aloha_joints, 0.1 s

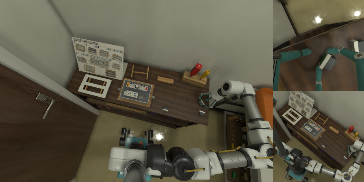R joints 116 85 -114 87 -86 84 61, 476 -534 16, -2 4 -100, -51 86 5, 47, tips 0 -28 200, 27 16 200, -26 16 200. Torso joints 237. Base. Camera 160 -6 954, 36 4 -93, 9 -100 -1
[2.020, 1.485, -1.991, 1.518, -1.503, 1.472, 1.057, 0.27, 0.000, -0.028, 0.200, 0.027, 0.016, 0.200, -0.026, 0.016, 0.200, 0.237, 0.000, 0.000, 0.000]

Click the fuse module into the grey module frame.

[2.037, 1.488, -1.972, 1.519, -1.496, 1.510, 1.039, 0.18, 0.000, -0.028, 0.199, 0.018, 0.013, 0.198, -0.018, 0.013, 0.199, 0.237, 0.000, 0.000, 0.000]
